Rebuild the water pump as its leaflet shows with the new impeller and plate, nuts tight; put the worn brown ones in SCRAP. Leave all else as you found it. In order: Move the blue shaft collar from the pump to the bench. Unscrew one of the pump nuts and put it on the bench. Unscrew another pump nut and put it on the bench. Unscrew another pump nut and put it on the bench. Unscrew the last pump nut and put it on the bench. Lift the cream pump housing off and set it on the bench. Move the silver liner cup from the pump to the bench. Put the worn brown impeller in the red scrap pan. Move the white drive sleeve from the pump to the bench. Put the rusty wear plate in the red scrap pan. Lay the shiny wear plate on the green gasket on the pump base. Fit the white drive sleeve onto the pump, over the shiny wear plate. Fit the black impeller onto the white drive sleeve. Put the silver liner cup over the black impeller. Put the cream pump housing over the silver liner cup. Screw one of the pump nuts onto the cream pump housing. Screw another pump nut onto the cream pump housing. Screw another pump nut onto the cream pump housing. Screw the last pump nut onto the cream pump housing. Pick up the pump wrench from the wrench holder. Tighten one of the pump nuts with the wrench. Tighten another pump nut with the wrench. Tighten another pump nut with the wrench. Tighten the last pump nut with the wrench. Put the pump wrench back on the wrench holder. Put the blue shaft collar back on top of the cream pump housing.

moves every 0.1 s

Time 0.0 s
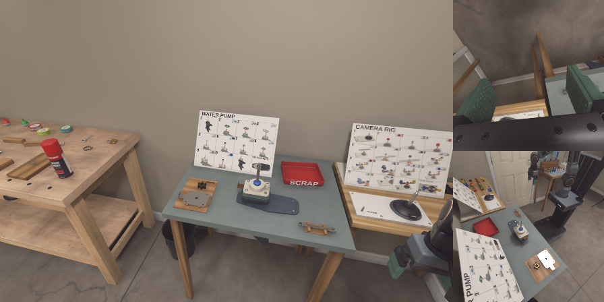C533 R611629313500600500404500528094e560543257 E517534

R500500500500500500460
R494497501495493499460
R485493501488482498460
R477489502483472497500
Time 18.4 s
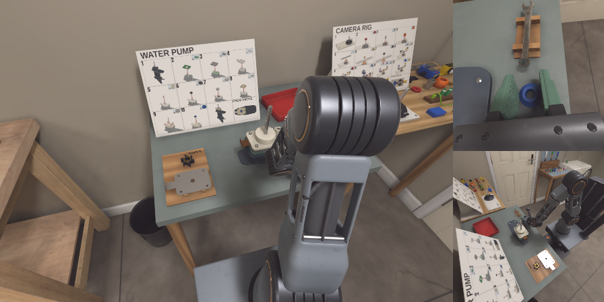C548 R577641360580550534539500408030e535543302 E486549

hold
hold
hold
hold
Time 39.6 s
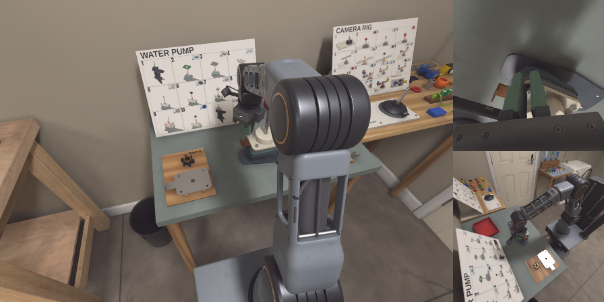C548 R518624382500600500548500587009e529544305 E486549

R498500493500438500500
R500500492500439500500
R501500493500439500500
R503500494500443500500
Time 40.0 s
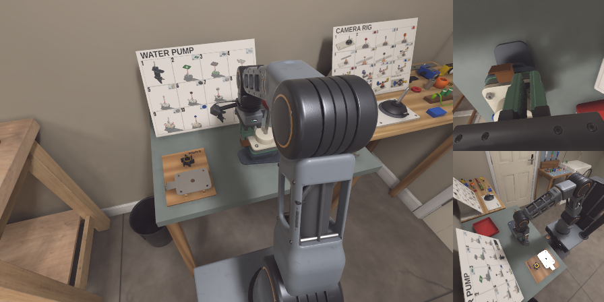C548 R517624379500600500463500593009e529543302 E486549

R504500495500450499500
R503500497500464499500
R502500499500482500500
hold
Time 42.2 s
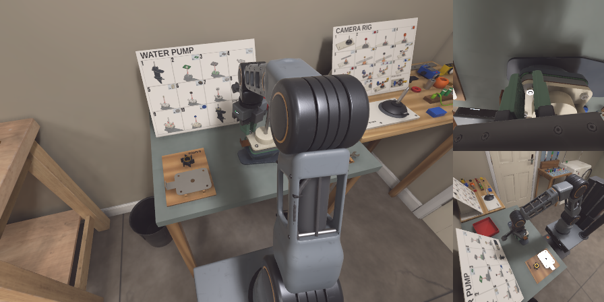C548 R519624383500600500587500550015e529544305 E486549

R504500502500536500485
R502500501500518500500
hold
R500500500
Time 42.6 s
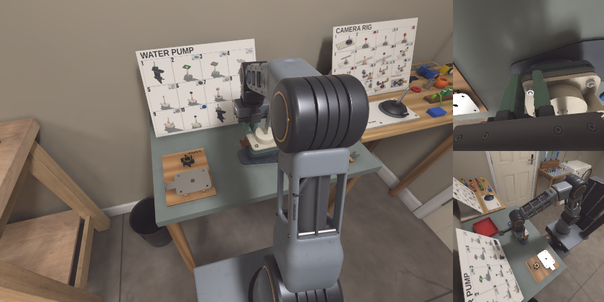C548 R520624384500600500596500527011e529545306 E486549

hold
hold
R499500499500487500500
R496500497500463500500
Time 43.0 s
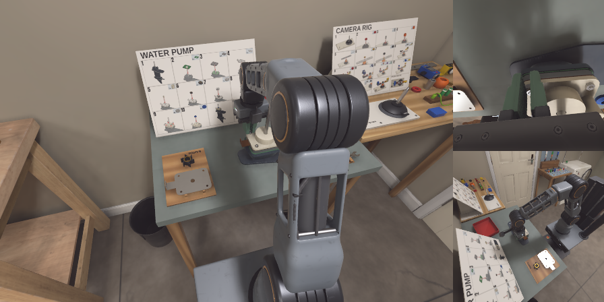C548 R519624384500600500592500540009e529545306 E486549

R495500495500445500500
R495500494500439500500
R497500493500438500500
R498500492500439500500
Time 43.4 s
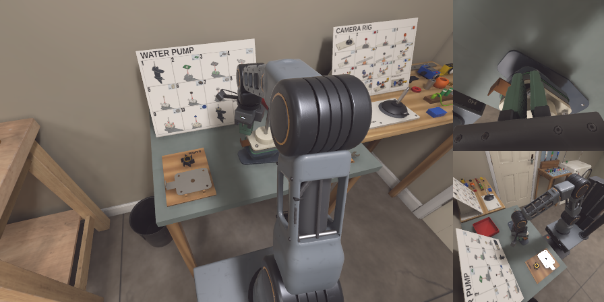C548 R517624381500600501528499596009e529544304 E486549

R500500492500439500500
R502500493499439500500
R503500493499442499500
R504500495500449500500
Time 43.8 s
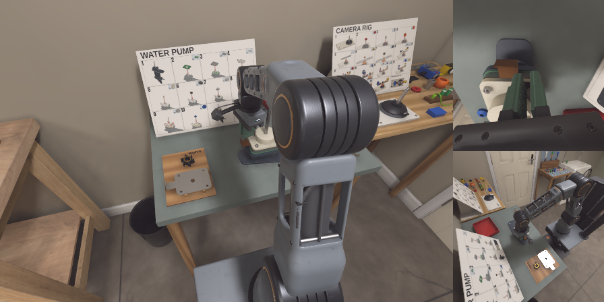C548 R518624378500600500446500584009e529542302 E486549

R503500497500464500510
R502500499500483500506
hold
hold
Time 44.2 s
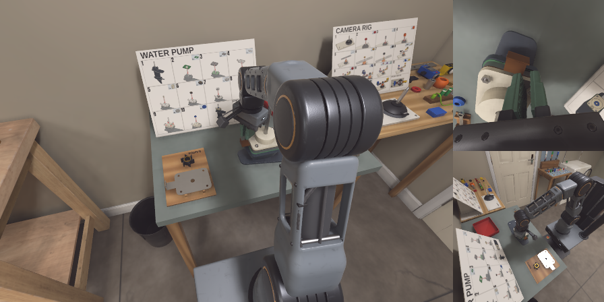C548 R518624378500600500428500569014e529542301 E486549

hold
hold
R499500502500513500500
R498500504500537500500
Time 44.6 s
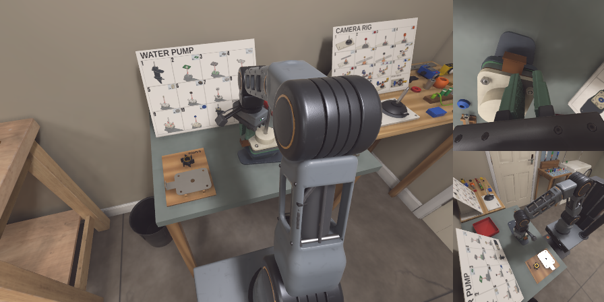C548 R518624378500600500438500578015e529542301 E486549

R497500506500554500500
R498500507500561500500
R499500507500562500500
R501500507500562500500
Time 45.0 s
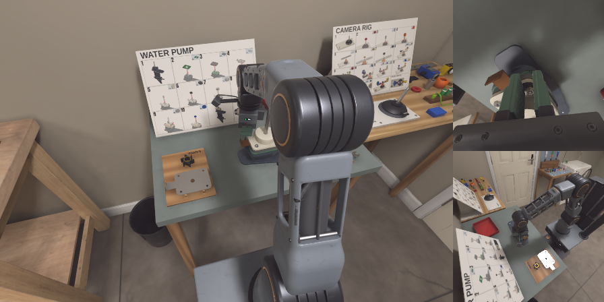C548 R517624381500600500520500598015e529543303 E486549

R503500507500561500500
R504500507500561500500
R505500505500558500500
R505500503500551500500
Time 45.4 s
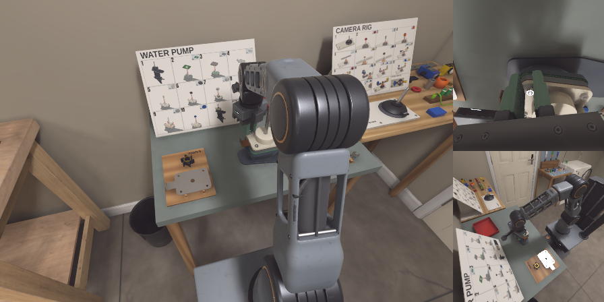C548 R519624383500600500587500549015e529544305 E486549

R504500502500536500485
R502500501500517500500
hold
R500500500500500500500
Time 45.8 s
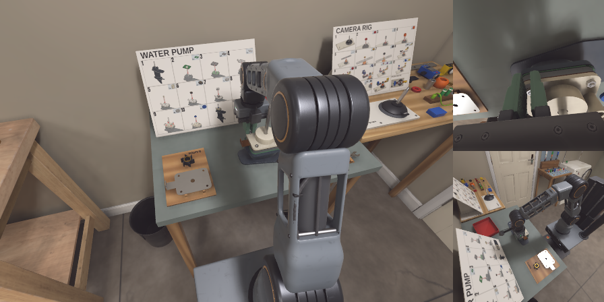C548 R520624384500600500596500527009e529544306 E486549

hold
hold
R499500499500486500500
R496500498500463500500
R495499496500446500500
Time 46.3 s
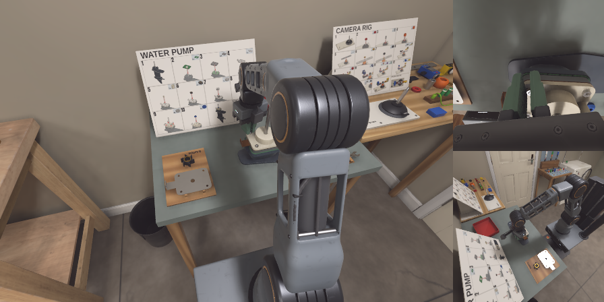C548 R519624383500600500581500558009e529544306 E486549

R495499494500440500500
R497499493500439500500
R498499493500438500500
R500499492500438500500
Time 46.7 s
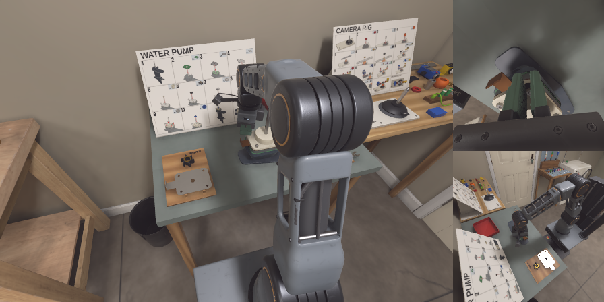C548 R517624380500600500506500600009e529543303 E486549

R501499493500439500500
R503499494500443500500
R504499495500449500500
R503499497500464499510
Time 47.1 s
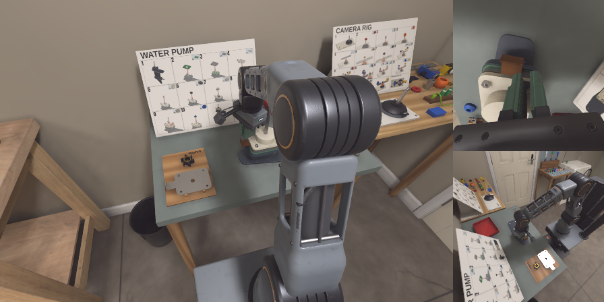C548 R518624378499600500434500575009e529542301 E486549

R502499499500483499506
hold
hold
R500500500500514500500
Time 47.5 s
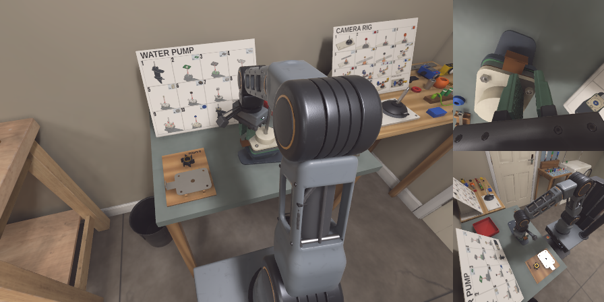C548 R518624378500600500429500570016e529542301 E486549

R499500503500537500500
R497500506500555500500
R497501507500561500500
R499500507500561500500
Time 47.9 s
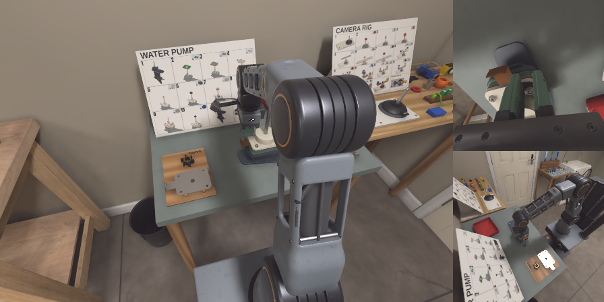C548 R517624380500600500498500600015e529543302 E486549

R501500507500561500500
R503500507500562500500
R504500507500562500500
R505500505500557500500
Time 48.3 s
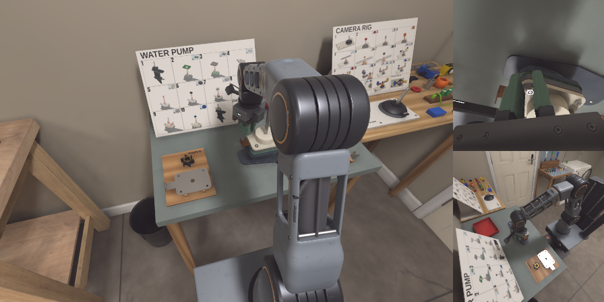C548 R519624383500600500576500565015e529544305 E486549

R505500504500550500500
R504500502500536500485
R502500501500518500500
hold
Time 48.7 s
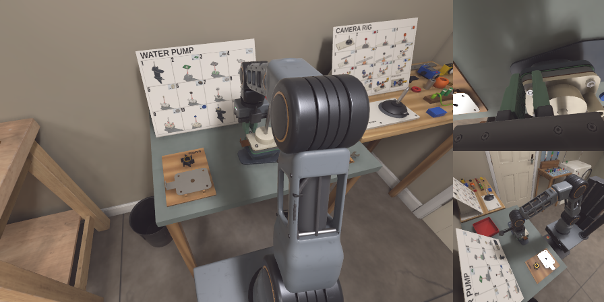C548 R520624384500600500596500527010e529544306 E486549

hold
hold
hold
R499500499500486500500
R496500497500463500500
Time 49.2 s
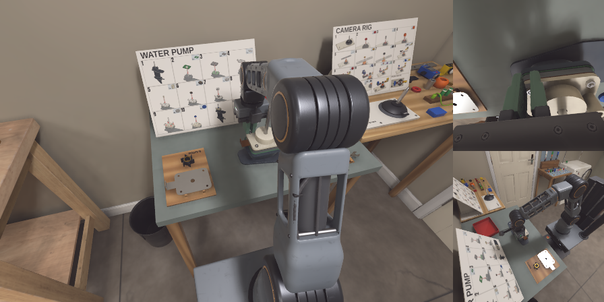C548 R520624384500600500594500534009e529544306 E486549

R495500496500446500500
R495500494500439500500
R496500493500438500500
R498500493500439500500
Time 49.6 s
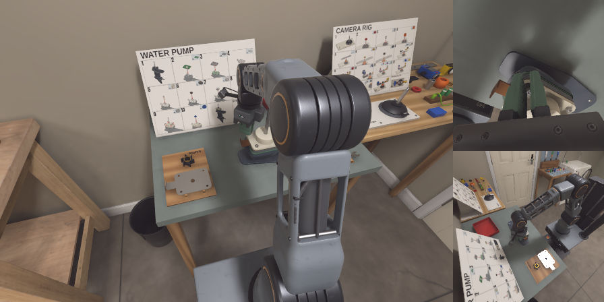C548 R518624382500600500538500593009e529544304 E486549

R500500493500439500500
R501500493500439500500
R503500494500443500500
R504500495499449500500
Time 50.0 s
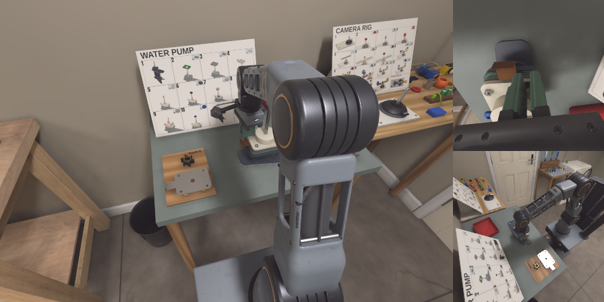C548 R518624379500600500454499589009e529542301 E486549

R503500497500464499500
R502500499500483499500
hold
hold
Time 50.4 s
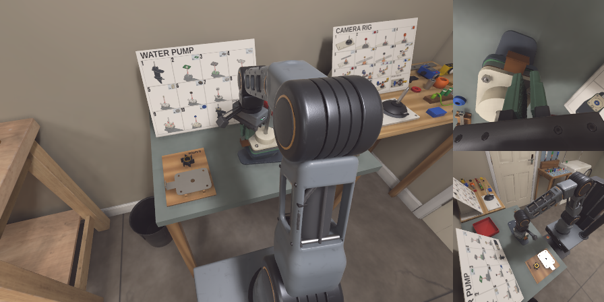C548 R518624378500600500428500569009e529542301 E486549

R501500501500500500510
R500500501500500500506
hold
R500500500
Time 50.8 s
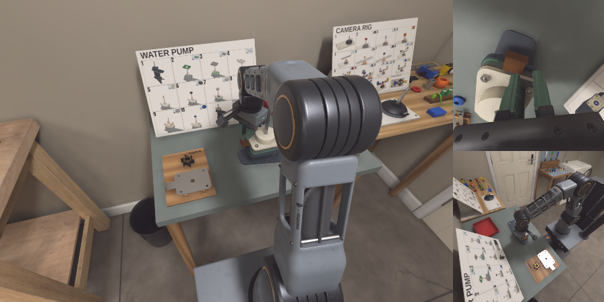C548 R518624378500600500428500569015e529542301 E486549

R501500500500504500500
R499500502500525500500
R497500505500547500500
R497500507500559500500
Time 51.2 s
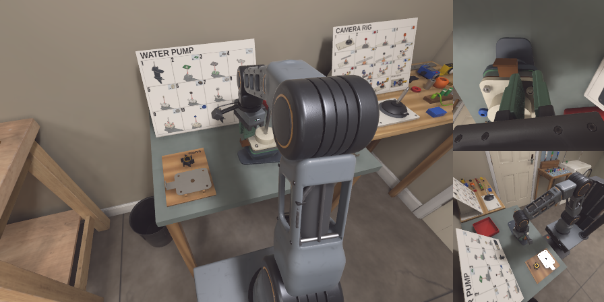C548 R518624379500600500465500594015e529543302 E486549

R498500508500561500500
R500500507500562500500
R502500507500562500500
R504500507500562500500
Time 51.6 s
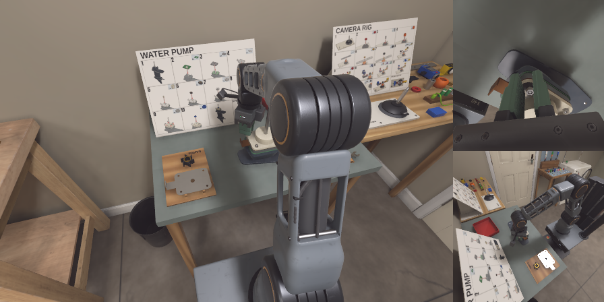C548 R518624382500600500551500586015e529544304 E486549

R505500506500560500500
R505500504500554500500
R504500502500544500485
R503500501500526500500
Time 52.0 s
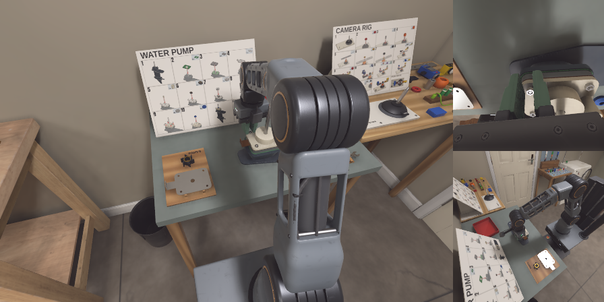C548 R520624384500600499595501531015e529544306 E486549

R501500501501510500500
hold
hold
hold
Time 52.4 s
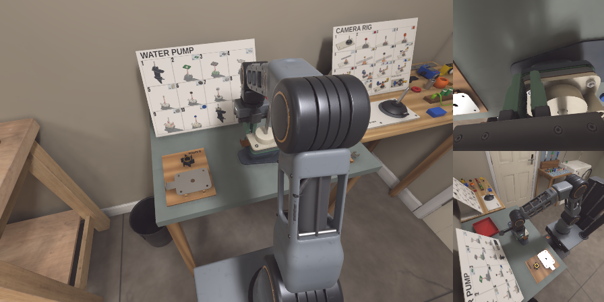C548 R520624384500600500596500528009e530544306 E486549

R500500499499496500500
R498500498500475500500
R495499497500453500500
R495499495500441500500
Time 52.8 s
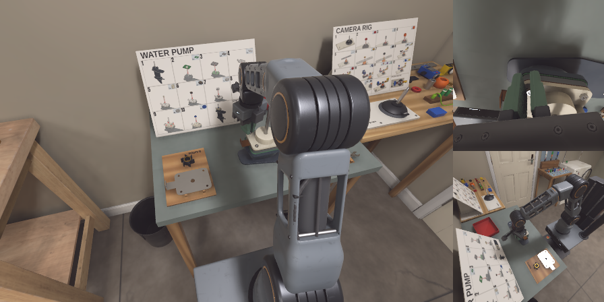C548 R518624383500600500574500567009e529544305 E486549

R496499494500438500500
R497499493500439500500
R499499493500439499500
R501499492500439499500
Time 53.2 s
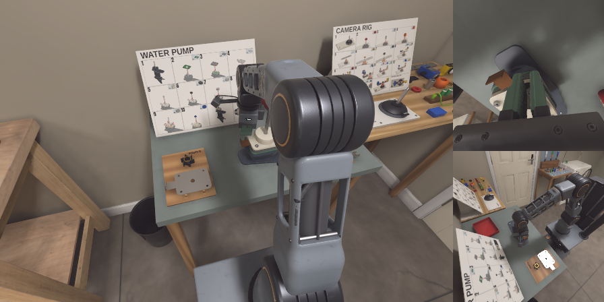C548 R517624380500600500495500600009e529543303 E486549

R502499493500440500500
R503499494500446500500
R504499496500455500510
R503499498500473499506
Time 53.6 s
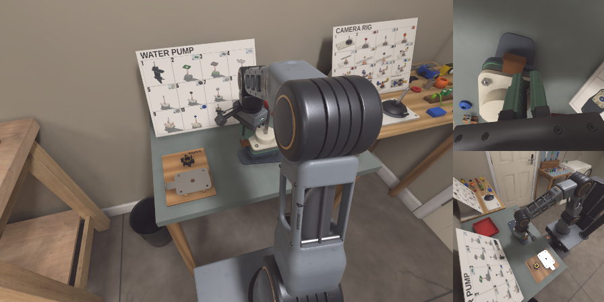C548 R518624378499600500430500572009e529542301 E486549

hold
hold
R501500500499504500500
R499500502500525500500
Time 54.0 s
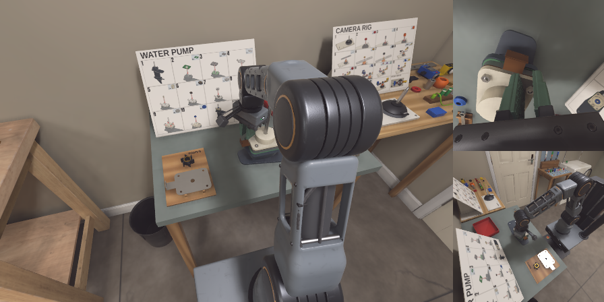C548 R518624378500600500432500573015e529542301 E486549

R497501505500548500500
R497500506500559500500
R498500507500561500500
R500500508500561500500
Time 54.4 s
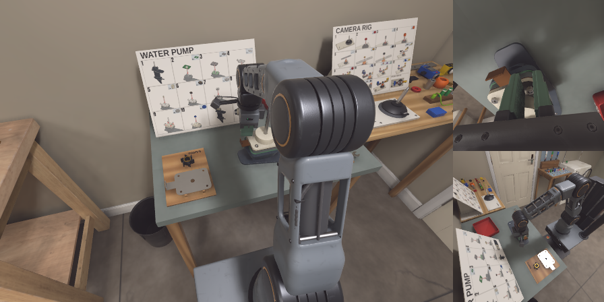C548 R517624381500600500509500600015e529543303 E486549

R502500507500561500500
R503500507500562500500
R504500505500561500500
R505500504500554500500
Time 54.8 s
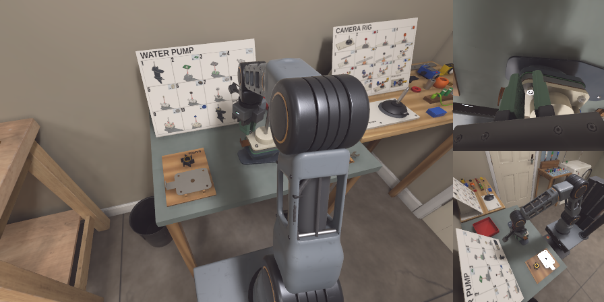C548 R519624383500600500582500557015e529544305 E486549

R505500503500544500485
R503500502500527500500
hold
hold
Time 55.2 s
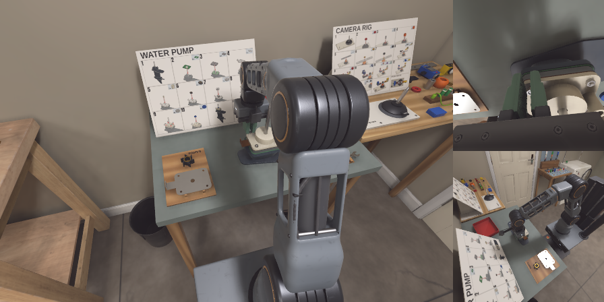C548 R520624384500600499596500527009e529545306 E486549

R500500500501496500500
R497500498501475500500
R495500497500452500500
R495500495500441500500
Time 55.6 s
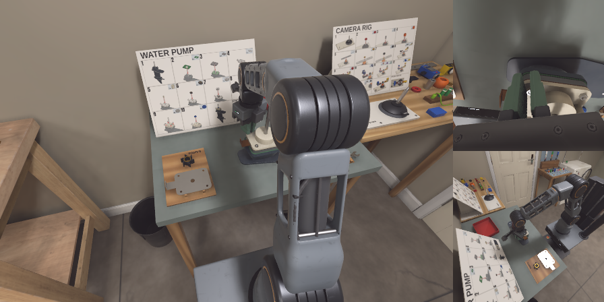C548 R518624383500600500574500567009e529544305 E486549

R496500494500440500500
R497500493500439500500
R499500493500438500500
R501500492500438500500
